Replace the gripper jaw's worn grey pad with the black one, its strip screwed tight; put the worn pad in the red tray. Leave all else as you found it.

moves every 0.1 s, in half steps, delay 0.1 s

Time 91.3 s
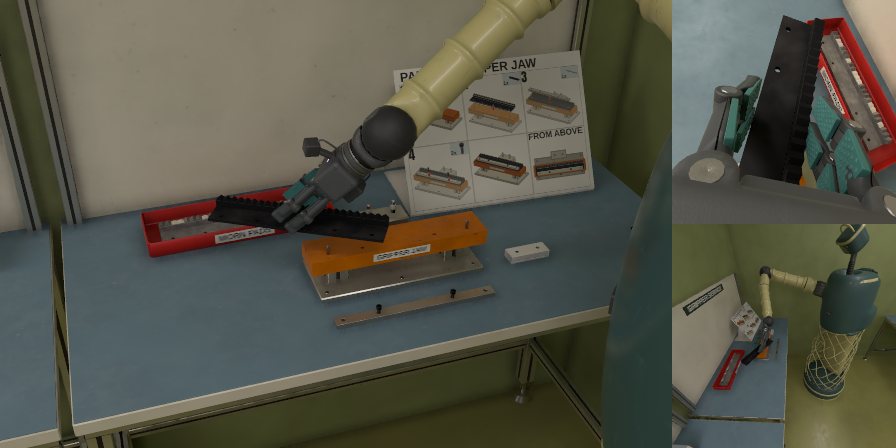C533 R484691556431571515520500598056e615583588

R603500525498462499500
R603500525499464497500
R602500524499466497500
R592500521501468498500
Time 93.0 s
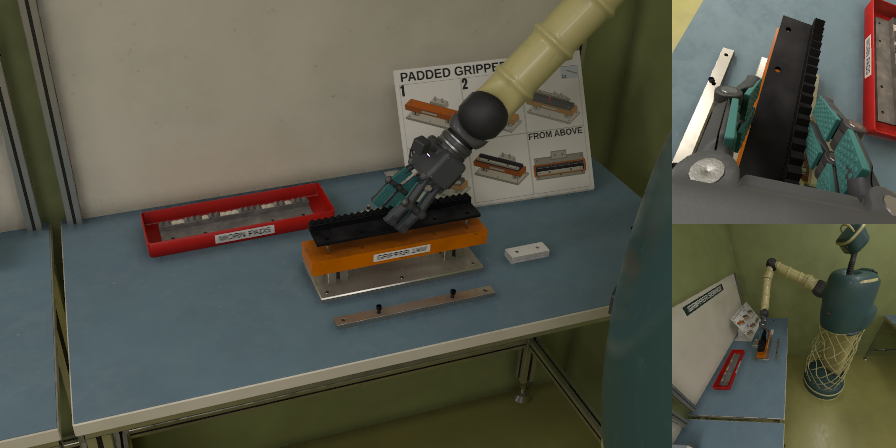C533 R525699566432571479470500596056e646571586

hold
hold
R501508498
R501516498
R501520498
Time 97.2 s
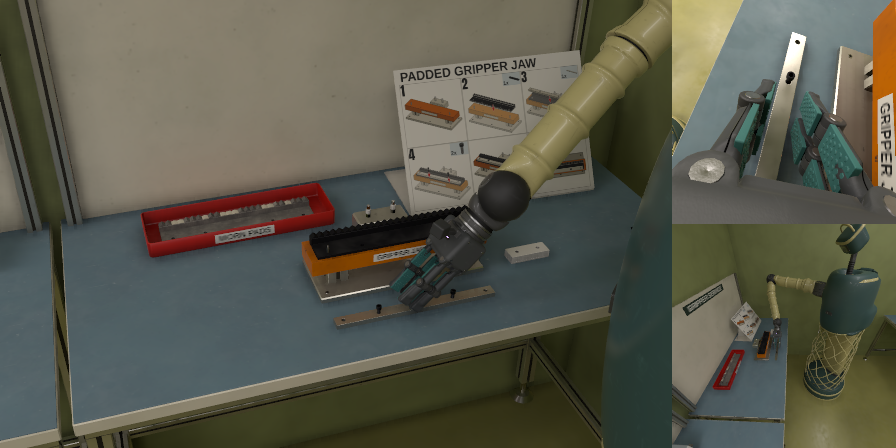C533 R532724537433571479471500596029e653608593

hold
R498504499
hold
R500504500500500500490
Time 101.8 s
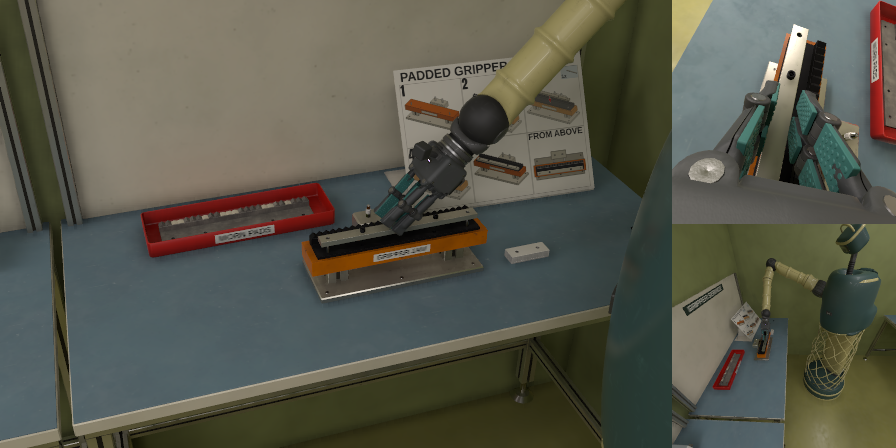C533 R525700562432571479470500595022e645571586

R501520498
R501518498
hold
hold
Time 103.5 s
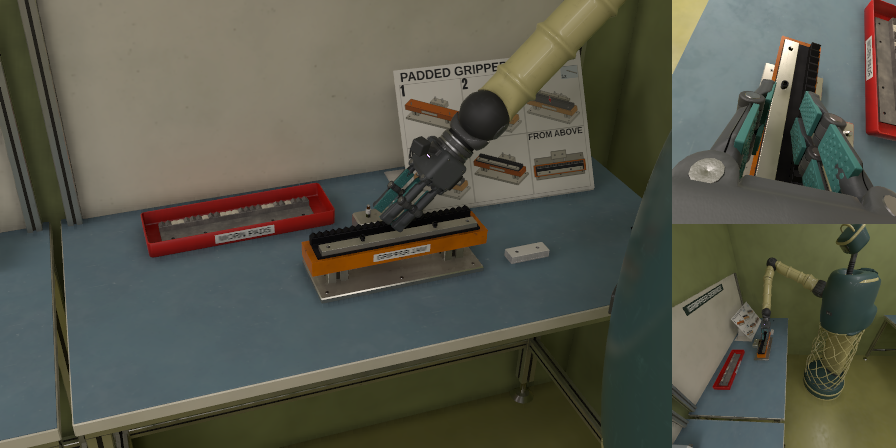C533 R524697562433572483476500597029e648571586

R490492497504534486500
R490496494501536487500
R490496494501536487500
R490498494499534486500
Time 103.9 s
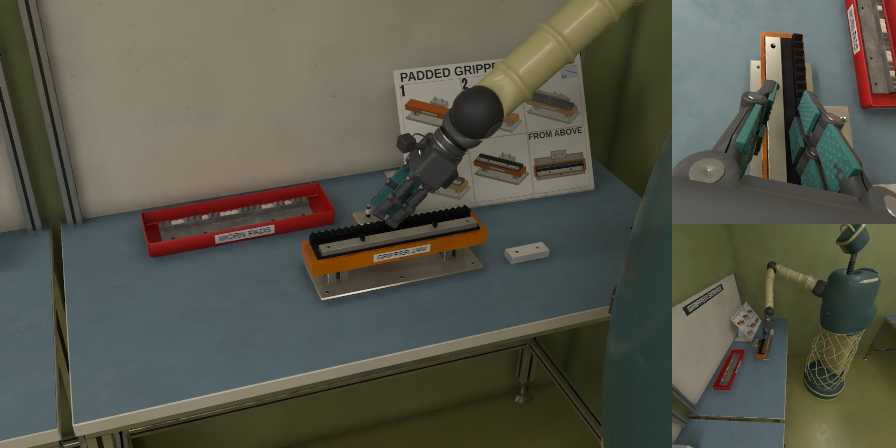C533 R523695561439579501501500600026e651579588

R490500494497534485500
R490500494497536485500
R490500494497536485500
R491500495496534486500
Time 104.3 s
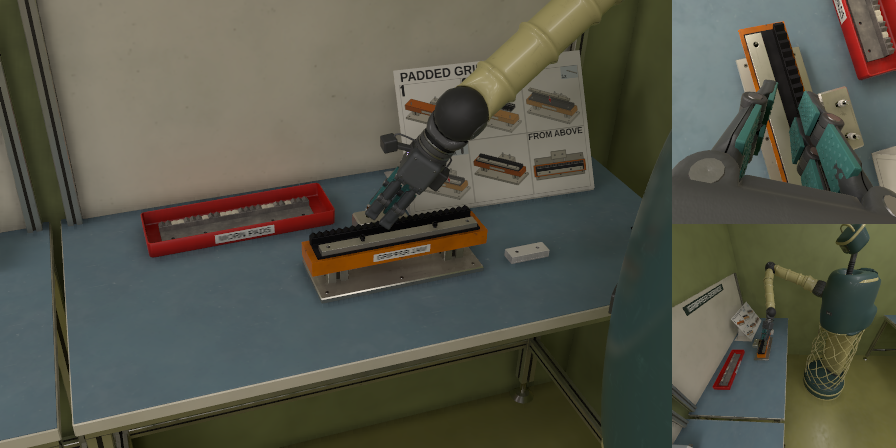C533 R521694560450586514528501596026e642578589

R490498494495534488500
R490500494494534487500
R490500494492534486500
R490500494492534486500
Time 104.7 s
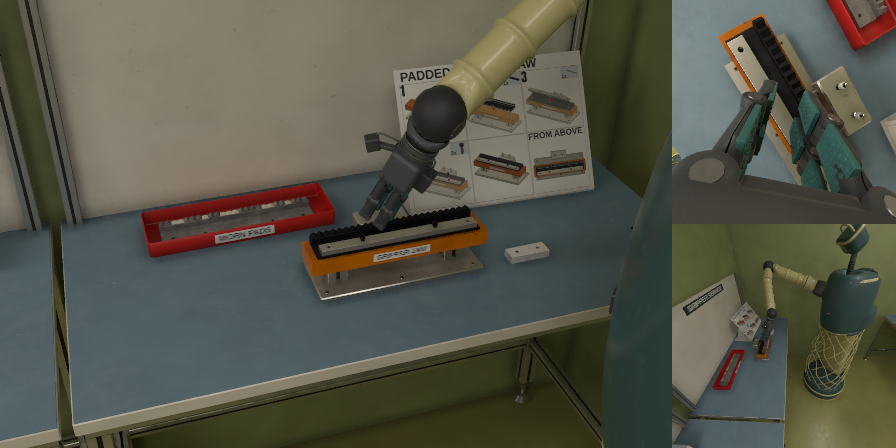C533 R518695559464591522552500585026e630574587

R491500492491536488500
R491500492490536490500
R491500495490534490500
R491500495490534490500
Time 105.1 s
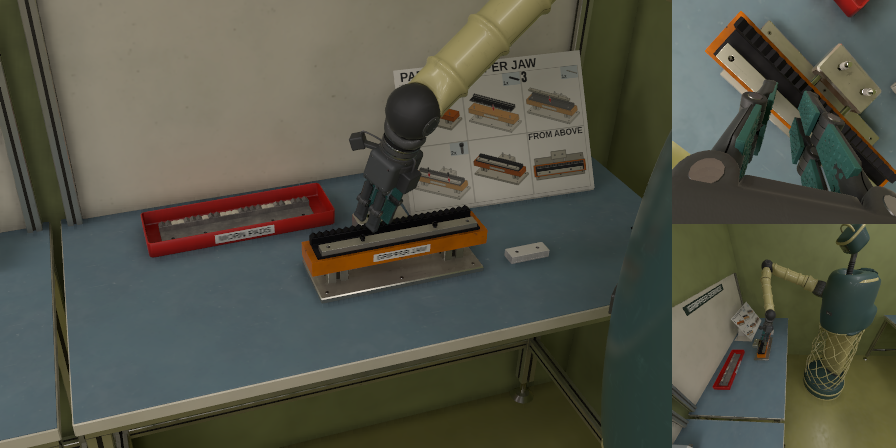C533 R516695558478595522573500568026e619571585

R491500492489534491500
R491500492488534493500
R491498492488534493500
R490498494487534495500
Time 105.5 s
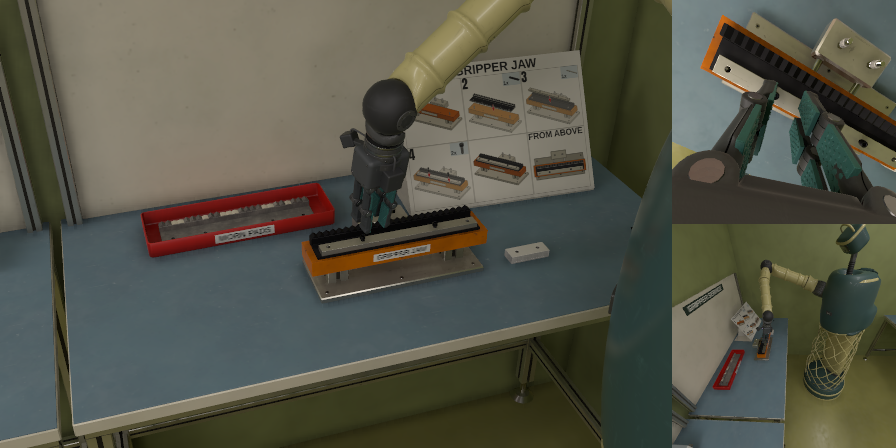C533 R514695556490598518588500547026e612571583

R488500493487534495500
R490502494486536496500
R491504492486536496500
R491508492486532496500
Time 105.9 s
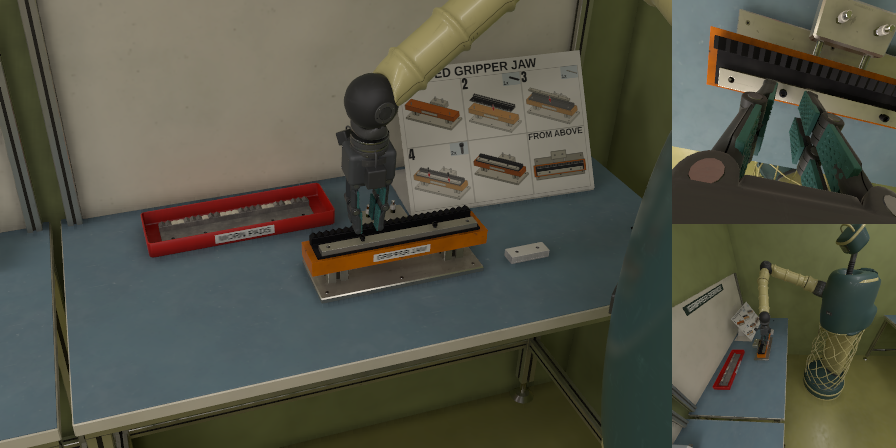C533 R512695555498600509598500522026e609573583

R490514494487528499500
R494524494491520499500
R497534498
R499536497500502500500
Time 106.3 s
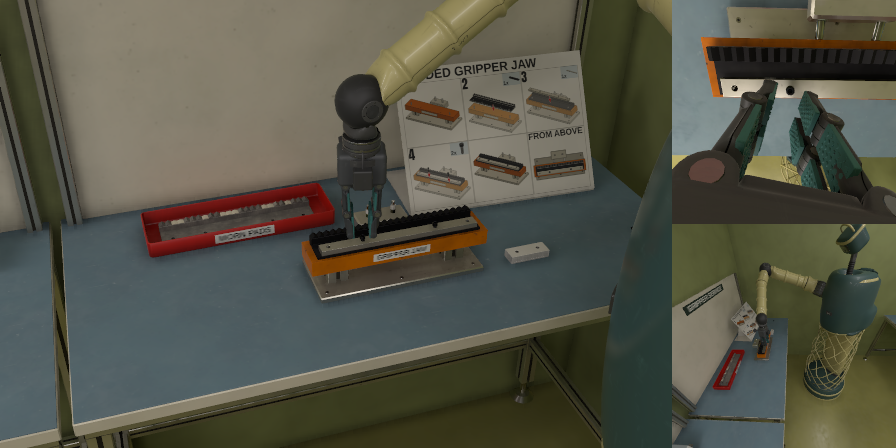C533 R510698554500600500600500501026e607576584

R501532498
R501520498
hold
R500502500
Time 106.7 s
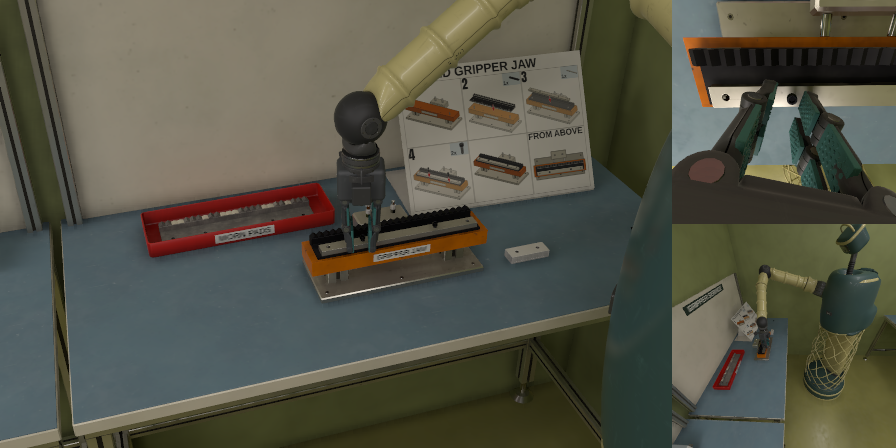C533 R510705554500600500600500500026e604579584

R500502500
R500502500500500500487
R500500500
R502498501
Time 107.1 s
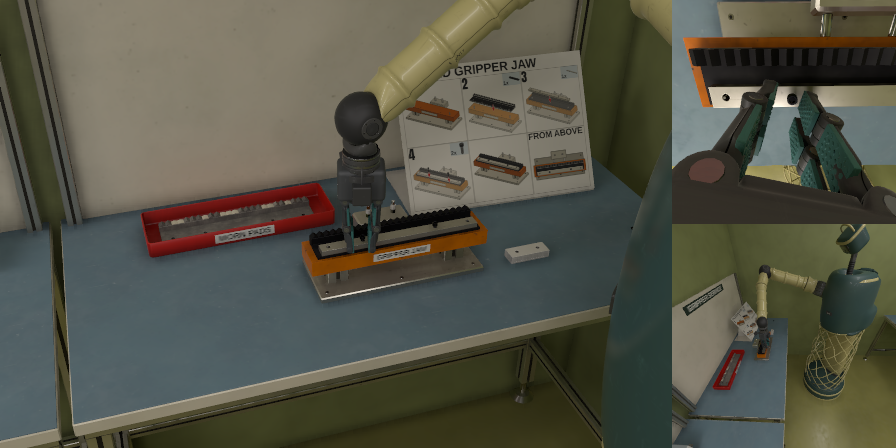C533 R510705554500600500600500500019e604579584

R499496506
R495496513
R492498502
R490498478
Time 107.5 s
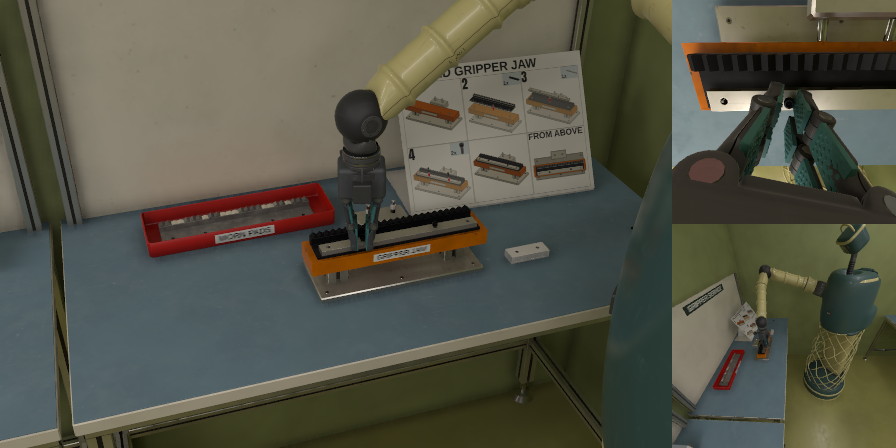C533 R511705555501600500600499500014e605580584

R495498469
R506496481
R511496504
R509498533
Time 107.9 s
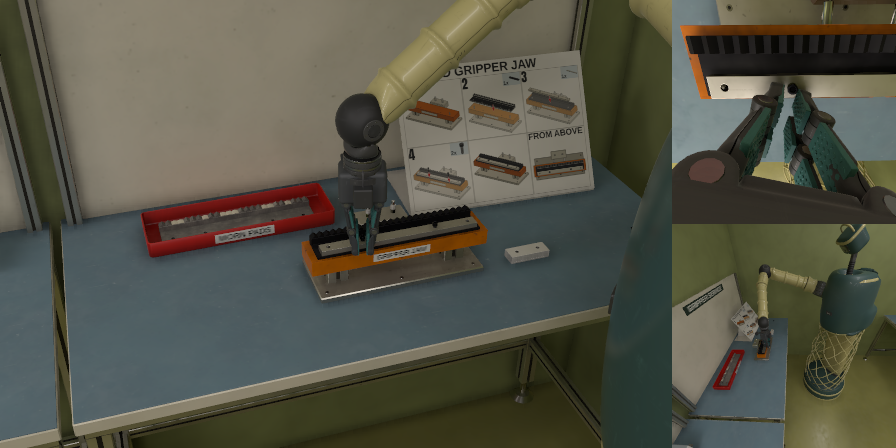C533 R511705551501600501600499500013e604579584

R496500535
R483502518
R481500489
R486498464
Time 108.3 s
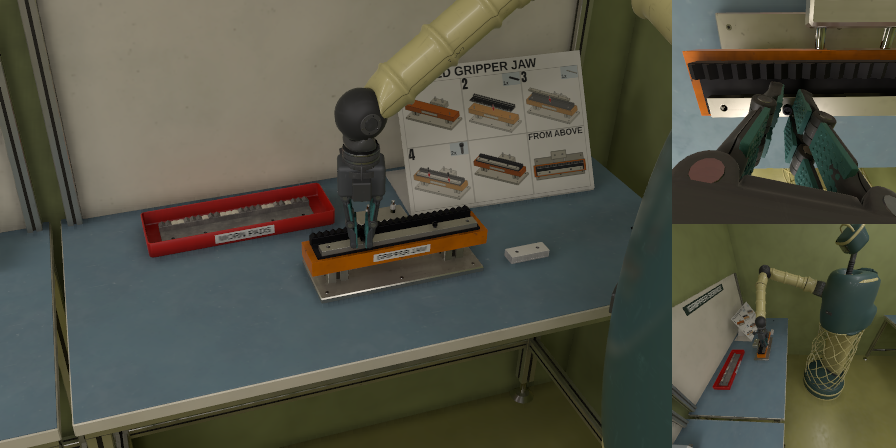C533 R510705557501600500600499500015e605580585

R497498457
R508496474
R511496502
R508496530
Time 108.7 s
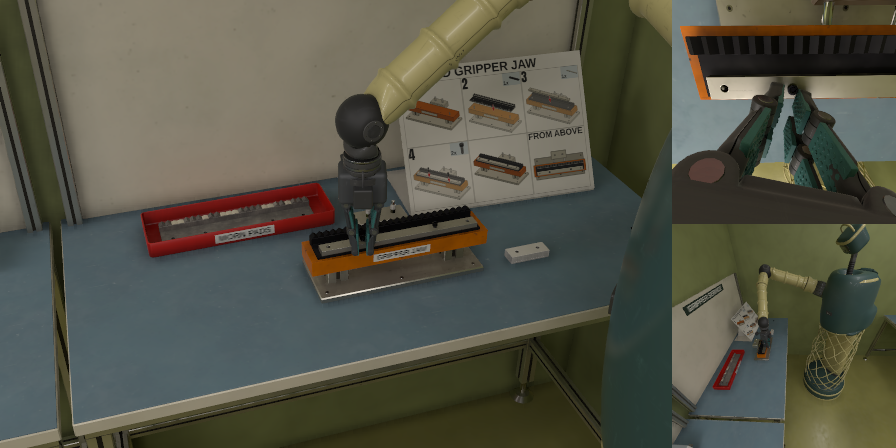C533 R511705551501600501600499500013e604578584

R498498536
R483500518
R481500489
R487500462e486500496
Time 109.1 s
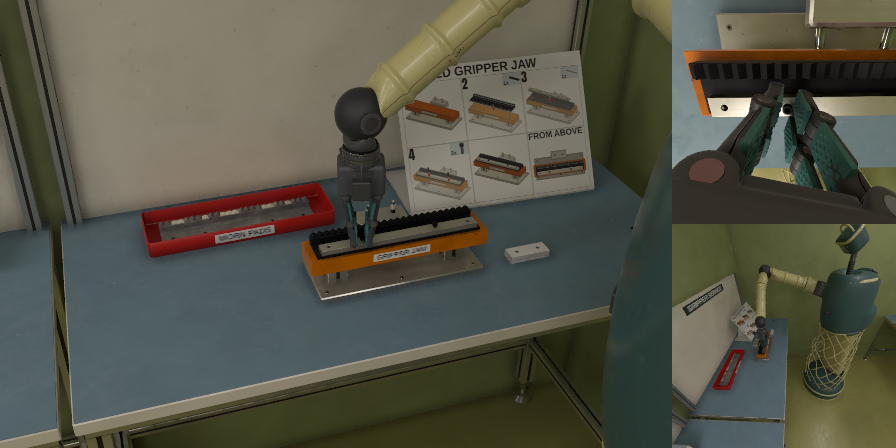C533 R510705557501600500600499500015e605579584

R497500457
R508498474
R510498506
R509498533
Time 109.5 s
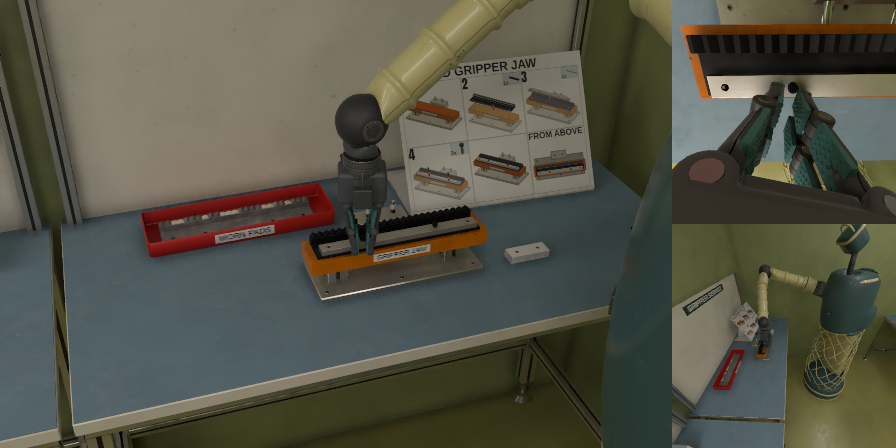C533 R511705551501600501600499500013e604579584

R498500536
R484502516
R479502488
R487498462
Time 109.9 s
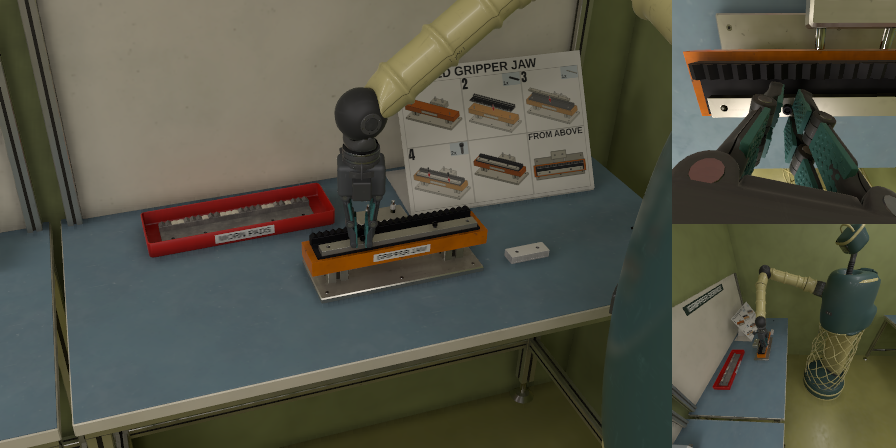C533 R510705557501600500600499500015e606580585

R498498455
R508498474
R510498503
R509498533
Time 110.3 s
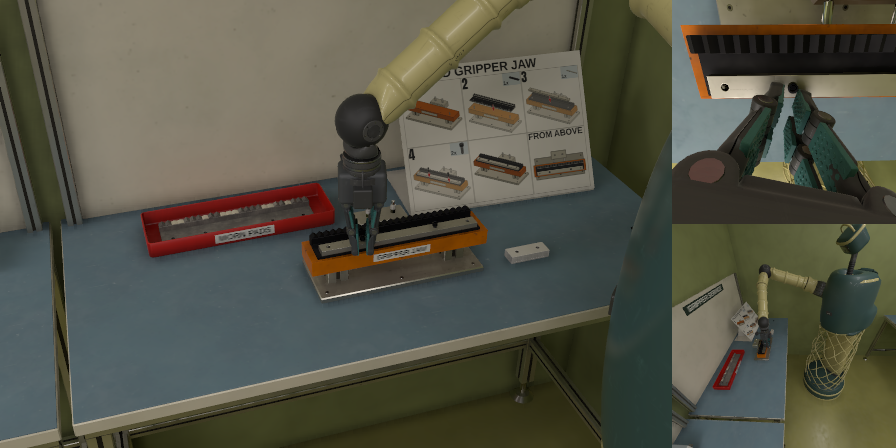C533 R511705551501600501600499500013e604579584

R498500536
R484500516
R479500488
R487498462
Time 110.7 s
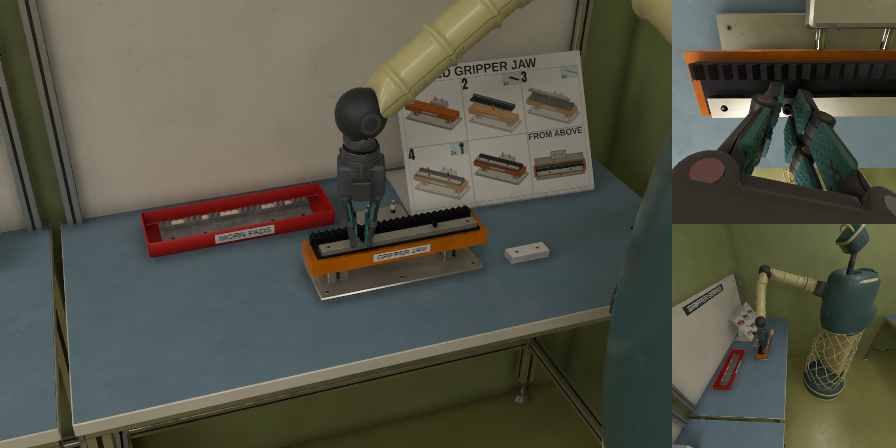C533 R510705557501600500600499500014e605580585

R499498453
R509498468
R510498494
R508498514
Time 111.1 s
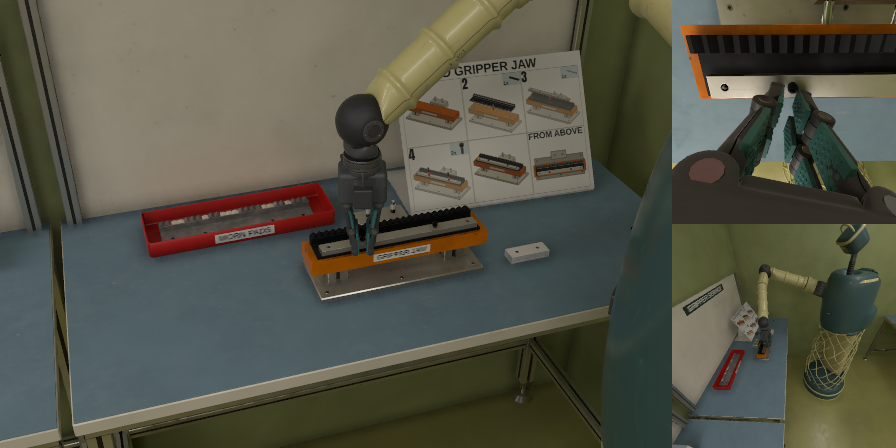C533 R511705551501600501600499500013e604578584

R501500519
R492500509
R490498501
R495498497
